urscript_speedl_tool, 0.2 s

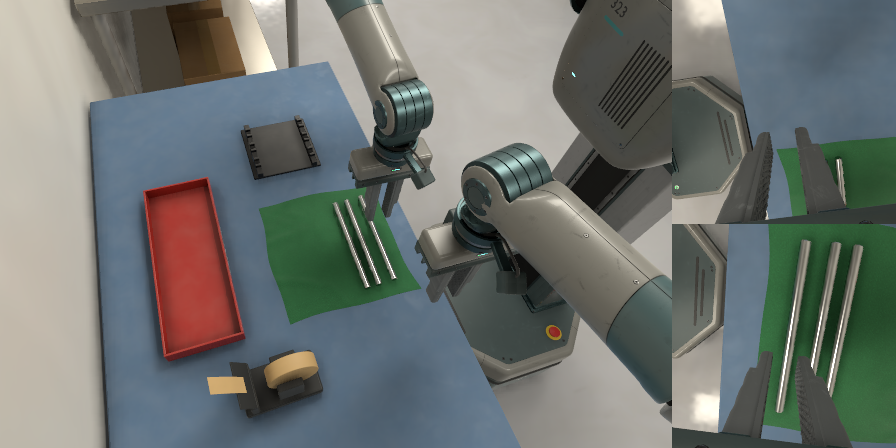R 115 698 487, -1 100 0, -96 -1 -29, 24. L 195 614 286, 0 100 0, -95 0 -30, 24. Base. Camera 756, 4 84 55, 100 -5 0

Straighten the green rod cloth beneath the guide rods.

speedl(in_tool([-0.231, -0.041, -0.005, 0.02, 0.01, 0.00]), a=5) # right
rq_move(208) # right
speedl(in_tool([-0.104, -0.013, 0.145, 0.00, 0.00, 0.00]), a=5) # left
rq_move(208) # left
set_base([0.000, 0.000, 0.00])
